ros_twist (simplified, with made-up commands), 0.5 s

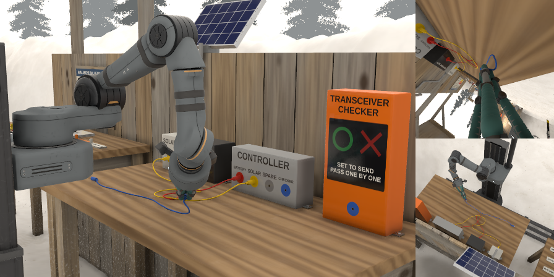R 404 -98 81, 42 66 -62, -33 -52 -79, 9. Base. Camera -384 -1150 452, 63 76 -16, 77 -64 0

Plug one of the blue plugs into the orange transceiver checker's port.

twist: {linear: {x: 0.104, y: -0.215, z: 0.000}, angular: {x: 0.01, y: 0.00, z: -0.72}}
gripper: {position: 0.000}
cmd_vel: {linear: {x: 0.000, y: 0.000}, angular: {z: 0.000}}
